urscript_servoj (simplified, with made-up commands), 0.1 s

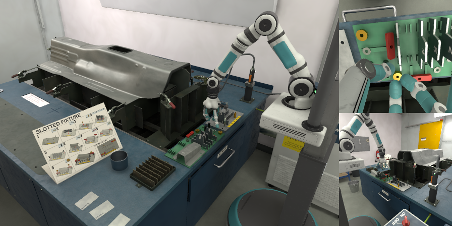R joints -14 31 120 0 29 -16, 493 109 154, 0 0 -100, 86 51 0, 14, tips 0 -15 147, 113 -37 129, 9 12 147, -9 12 147, -113 -37 129. Torso joints 744. Base. Camera -166 1357 996, 54 -68 -50, -78 -62 0
servoj([-0.2468, 0.5481, 2.0913, -0.0055, 0.5048, -0.2825])
rq_move(232)
set_thumb([0.000, -0.015, 0.147])
set_index([0.113, -0.037, 0.129])
set_middle([0.009, 0.012, 0.147])
set_ring([-0.009, 0.012, 0.147])
set_little([-0.113, -0.037, 0.129])
set_torso([0.744])
set_base([0.000, 0.000, 0.0000])

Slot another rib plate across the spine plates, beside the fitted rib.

servoj([-0.3290, 0.5522, 2.0743, 0.0143, 0.5146, -0.6364])
set_ring([-0.009, 0.013, 0.147])
set_little([-0.113, -0.037, 0.130])
set_base([0.000, 0.000, 0.0004])
